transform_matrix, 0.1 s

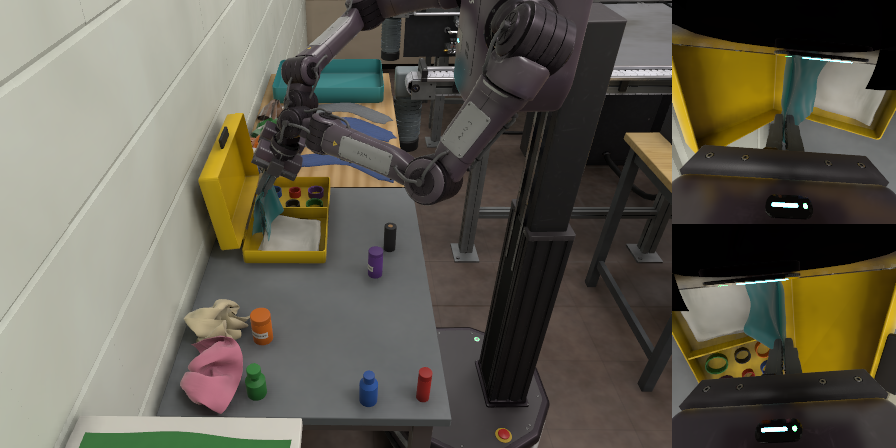R 587 -125 193, 47 -1 -88, 88 -2 47, 3. L 590 -22 194, 47 -1 -88, -88 2 -47, 4. Base. Camera 394 1106 905, 1 -81 -59, -100 0 -2
right matrix: 0.026 0.882 0.470 0.587 1.000 -0.023 -0.013 -0.125 0.000 0.471 -0.882 0.193; gripper: 0.003
left matrix: -0.026 -0.883 0.469 0.590 -1.000 0.022 -0.013 -0.022 0.001 -0.469 -0.883 0.194; gripper: 0.004
base: 0.000 0.000 0.000

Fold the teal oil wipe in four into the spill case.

right matrix: 0.027 0.882 0.471 0.587 1.000 -0.024 -0.013 -0.125 0.000 0.471 -0.882 0.193; gripper: 0.001
left matrix: -0.027 -0.883 0.469 0.590 -1.000 0.023 -0.013 -0.023 0.001 -0.470 -0.883 0.194; gripper: 0.003
